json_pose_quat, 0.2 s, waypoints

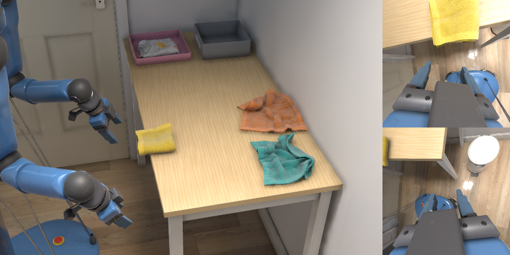R 348 -334 80, 41 32 -85, 30 -93 -21, 50. L 365 86 60, 42 16 -89, -28 -91 -30, 74. Base. Camera 340 -1313 1093, 16 79 -60, 98 -21 0
{"right": {"position": [0.348, -0.334, 0.080], "rotation": [0.139, -0.955, -0.124, -0.231], "gripper": 0.050}, "left": {"position": [0.365, 0.086, 0.060], "rotation": [0.121, -0.957, 0.171, -0.198], "gripper": 0.074}, "base": [0.000, 0.000, 0.000]}

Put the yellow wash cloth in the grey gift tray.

{"right": {"rotation": [0.136, -0.957, -0.121, -0.226]}, "left": {"position": [0.364, 0.086, 0.057], "rotation": [0.154, -0.938, 0.216, -0.224]}}
